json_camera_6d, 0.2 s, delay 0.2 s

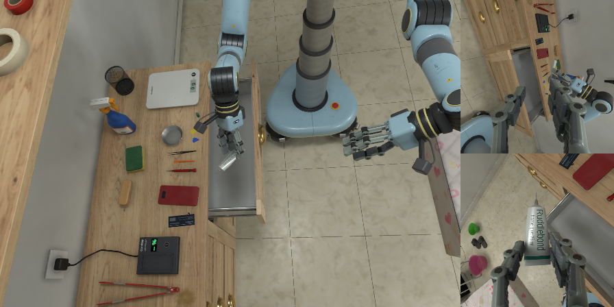R 10 -3 950, 12 79 60, -61 -41 67, 39. L 287 -5 749, -70 35 62, -71 -46 -54, 36. Camera 1878, -17 -36 -92
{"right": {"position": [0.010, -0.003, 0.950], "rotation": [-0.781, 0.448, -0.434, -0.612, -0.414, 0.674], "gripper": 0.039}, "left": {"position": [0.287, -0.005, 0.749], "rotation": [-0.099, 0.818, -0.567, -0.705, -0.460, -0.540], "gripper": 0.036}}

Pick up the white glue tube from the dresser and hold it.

{"right": {"position": [0.100, -0.017, 0.885], "rotation": [-0.636, 0.555, -0.536, -0.700, -0.122, 0.703], "gripper": 0.036}, "left": {"position": [0.273, -0.010, 0.751], "rotation": [-0.142, 0.824, -0.549, -0.738, -0.457, -0.496], "gripper": 0.036}}
